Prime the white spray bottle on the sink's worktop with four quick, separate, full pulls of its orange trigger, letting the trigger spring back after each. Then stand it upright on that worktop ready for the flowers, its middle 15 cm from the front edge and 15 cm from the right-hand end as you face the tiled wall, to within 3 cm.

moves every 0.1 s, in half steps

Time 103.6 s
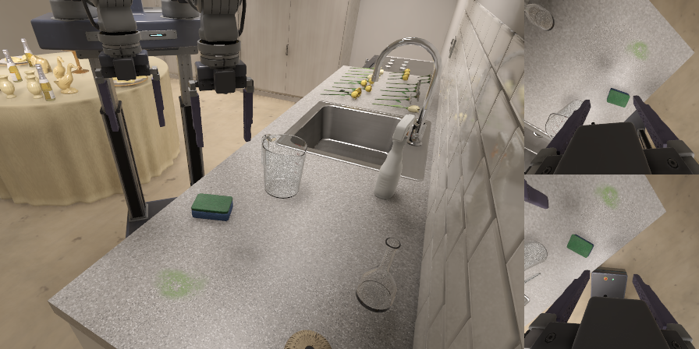C534 R439570395500600500404500470080e425507416 L484570380500600500404500471080e477507404

R499498502 L499498502
R495498503 L511498510495498497500
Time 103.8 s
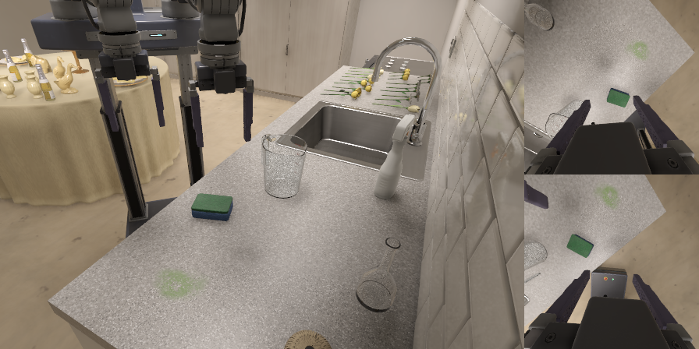C534 R439570395500600500404500470080e425507416 L485570380500600500404500470080e477507404

R489498505 L528496522490494494500
R483498506 L551494542485488489500
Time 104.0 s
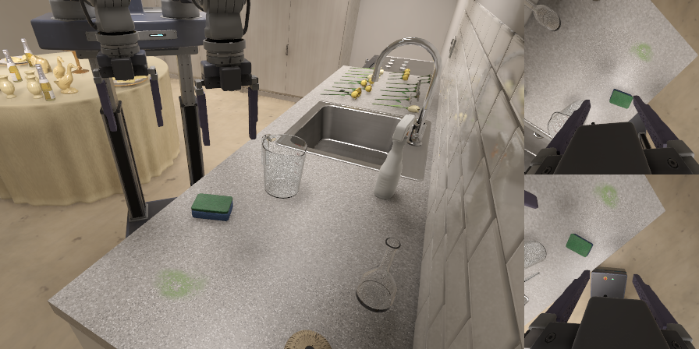C534 R437570396500600500404500470080e424507417 L488570383503600496405501468080e478507408

R478498509 L570492555478484485500
R474498510 L582488561476482483500
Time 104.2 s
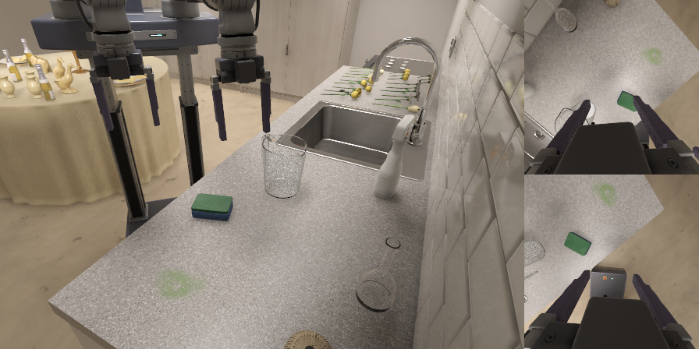C534 R435570397500600500404500470080e422507417 L497569389509599488408504462080e481507417

R472498511 L586484562476482483500
R471498509 L586482560476484483500
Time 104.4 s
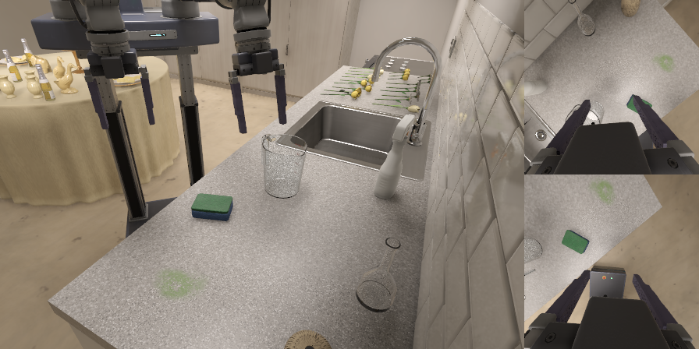C534 R432570397500600500404500470080e419507419 L506568395516597480411505455080e485507428

R471498509 L586480560476484483500
R471498509 L588476560477484483500
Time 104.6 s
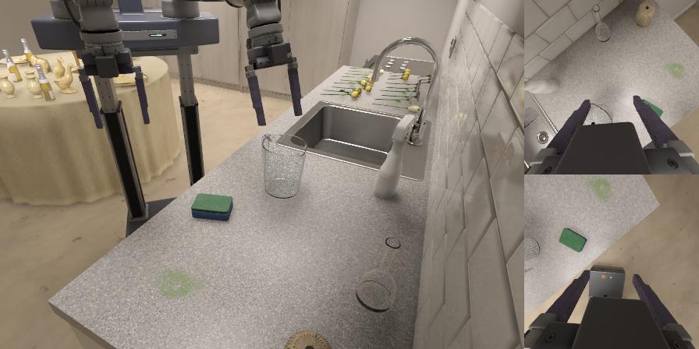C534 R429570398500600500404500470080e417507420 L515566402523593473414506450080e488507439

R474498510 L589474555478484485500
R473498508 L589474555478486485500
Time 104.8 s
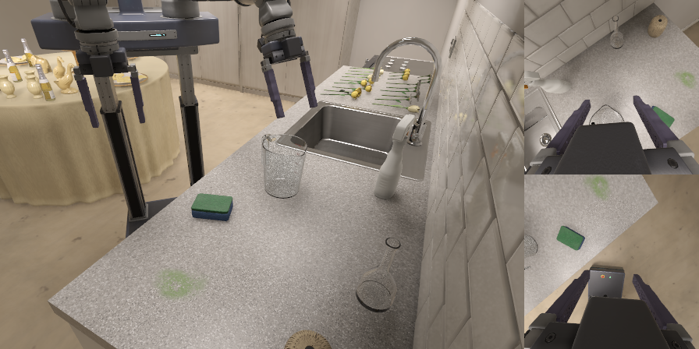C534 R427570399500600500404500470080e414507421 L522564406528591468416507446080e492507448

R471498509 L589472555480486484500
R471498509 L590470553480486484500
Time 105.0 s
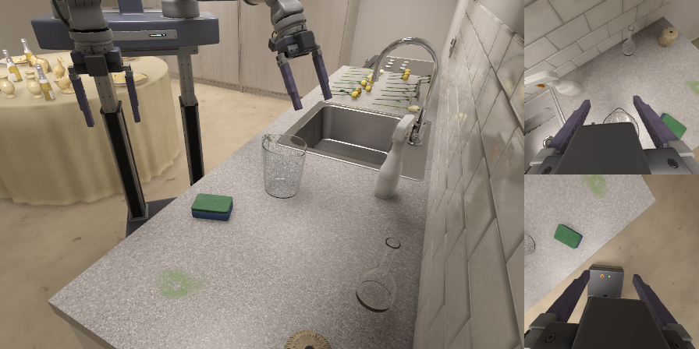C534 R423570400500600500404500470080e412507422 L534560413536585462420507440080e496507456

R472498511 L592470550480486486500
R471498509 L591468548480486486500
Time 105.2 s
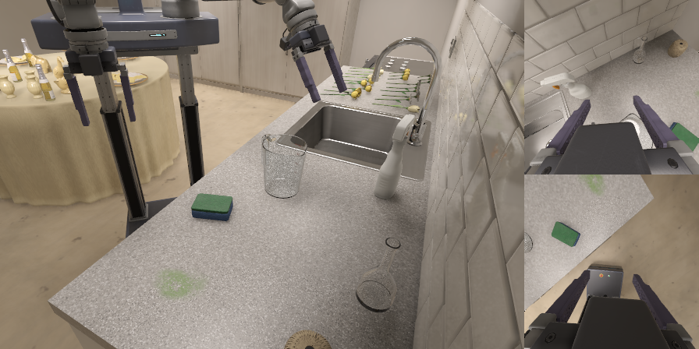C534 R421570401500600500404500470080e409507423 L544557418542581458424506436080e501507463

R471498509 L593468546482486486500
R471498509 L594466544482486486500
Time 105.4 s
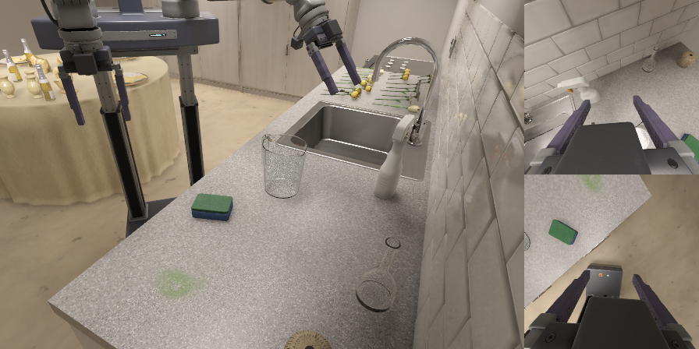C534 R418570402500600500404500470080e406507424 L554554423548575455427505431080e506507469

R471498509 L595466539483488488500
R473498508 L596466535483488488500
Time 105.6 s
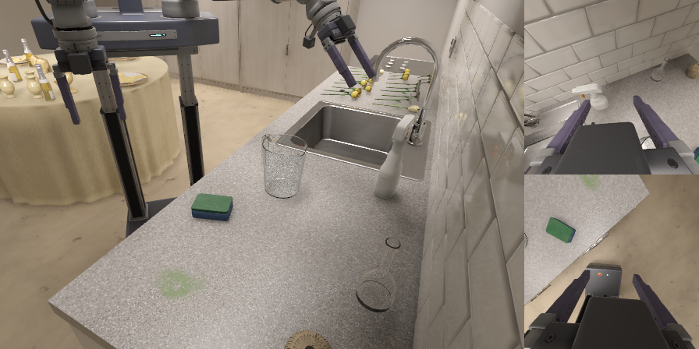C534 R415570403500600500404500470080e404507425 L564551427553570452430504428080e512507473

R473498508 L599464530483488488500
R475498508 L590466524485488489500
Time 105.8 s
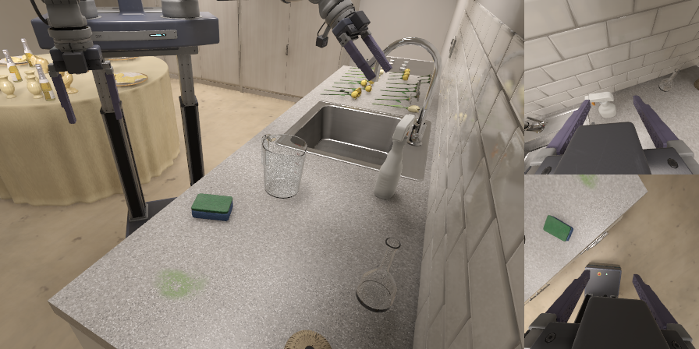C534 R412570404500600500404500470080e401507426 L575548430558565451434502425080e518507477

R477498507 L574472518488490491500
R482498504 L554478510490492492500
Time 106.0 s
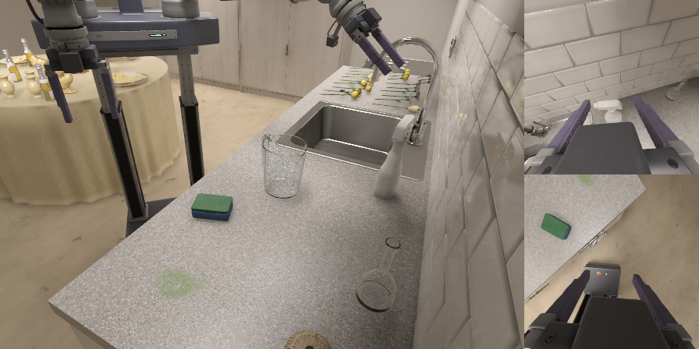C534 R410570404500600500404500470080e399507427 L582545432561561450436501423080e523507479

R488498503 L536484506
L519490504497498497500
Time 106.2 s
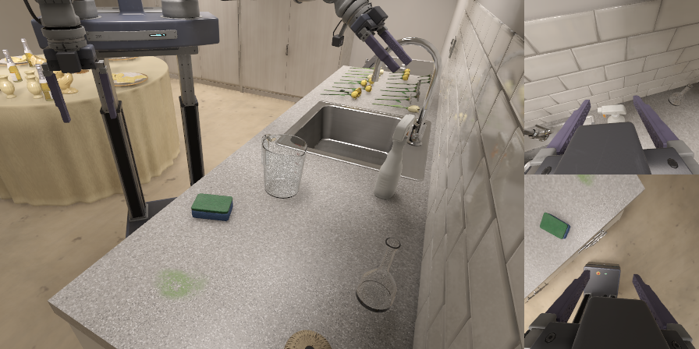C534 R409570404500600500404500470080e398507427 L586544432563559450437500422080e526507479

R496498501
hold
hold
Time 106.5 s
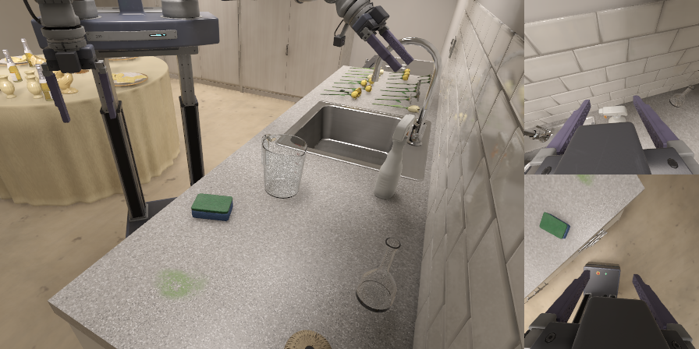C534 R409570404500600500404500470080e398507427 L586544432563559450438500422080e527507479

L498496500
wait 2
L496496501
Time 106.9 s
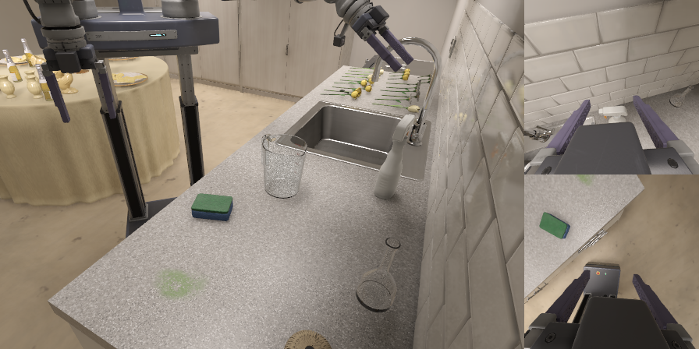C534 R409570404500600500404500470080e398507427 L586544432563559450437500422080e527507479

hold
hold
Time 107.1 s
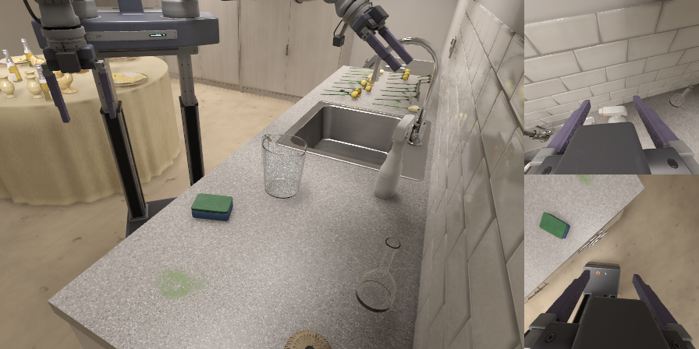C534 R409570404500600500404500470080e398507427 L586544432563559450438500422080e527507479

L498496500500500500500
hold
R498500500 L498498500
R498504500 L500504500
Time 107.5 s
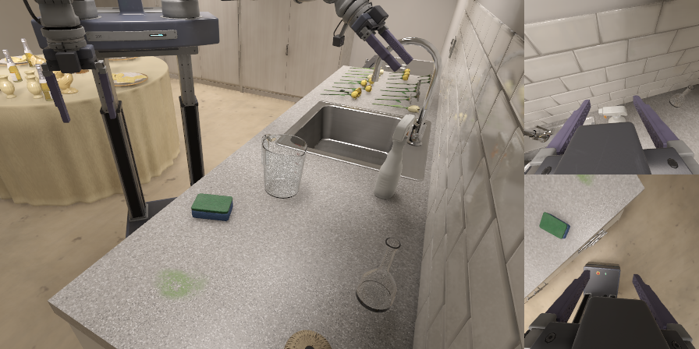C534 R409570404500600500404500470080e398507427 L586544432563559449438500422080e526507480

R498514500e498516500 L500514500e502516500
R498526500e498528500 L498526500e500528500
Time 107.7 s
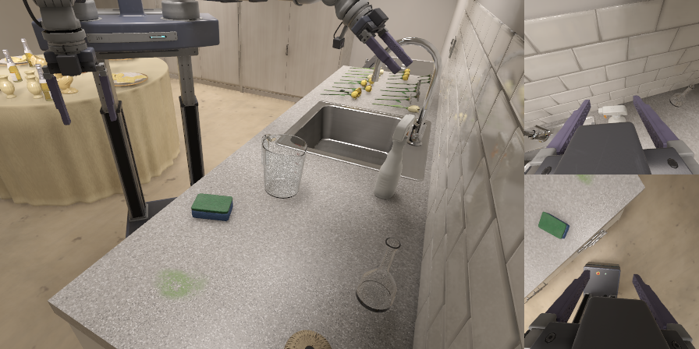C534 R409572404500600500404500470080e398508427 L586546432563559450437500422080e527508479

R498538500e500538500 L498536500e500538500
R498548500e500544500 L498546500e502544500
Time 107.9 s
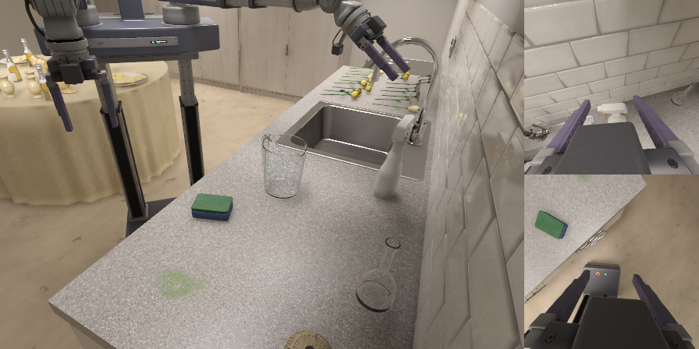C534 R409575404500600500404500470080e398512427 L586549432563559450438500422080e527512479

R498556500e500546500 L498554500e503546497
R498558500e500546500 L498556500e503546497
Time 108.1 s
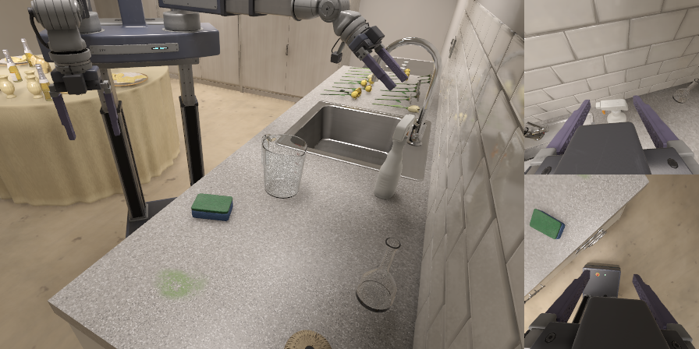C534 R409581404500600500404500470080e398517427 L586556432563560450438500422080e527517479

R498556500e500546500 L498550500e502546500
R498558500e500544500 L498548500e502544500
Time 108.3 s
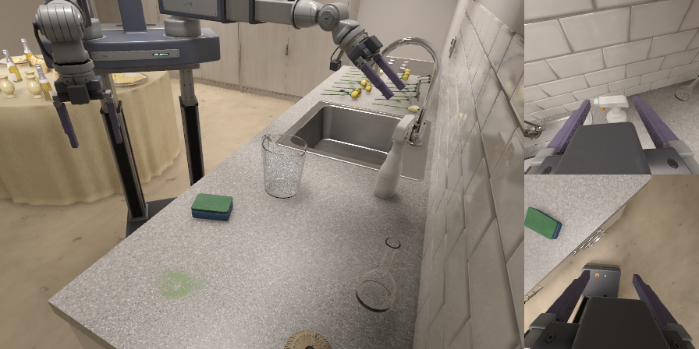C534 R409586404500600500404500470080e398522427 L586561432563560450437500422080e527522479

R498556500e500544500 L498548500e500544500
R500558500e500546500 L498550500e502546500
